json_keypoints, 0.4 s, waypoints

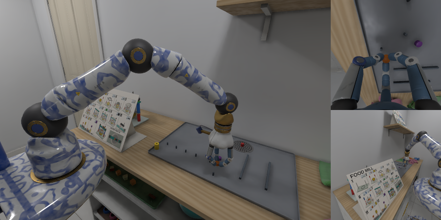R 451 -421 66, 1 0 -100, 83 -56 1, 13, tips 0 -13 146, 13 7 146, -13 8 146. Base. Camera -94 -542 504, 76 53 -38, 57 -82 0
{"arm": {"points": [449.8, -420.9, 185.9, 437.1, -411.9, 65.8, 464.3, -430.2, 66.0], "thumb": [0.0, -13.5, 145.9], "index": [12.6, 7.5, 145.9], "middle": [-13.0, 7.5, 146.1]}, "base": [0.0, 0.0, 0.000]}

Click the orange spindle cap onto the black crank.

{"arm": {"points": [483.3, -286.4, 250.2, 473.6, -282.6, 130.2, 492.4, -289.8, 130.2], "thumb": [0.0, -5.3, 141.8], "index": [2.4, 1.7, 140.4], "middle": [-2.6, 1.9, 140.6]}, "base": [-0.1, -0.1, 0.000]}
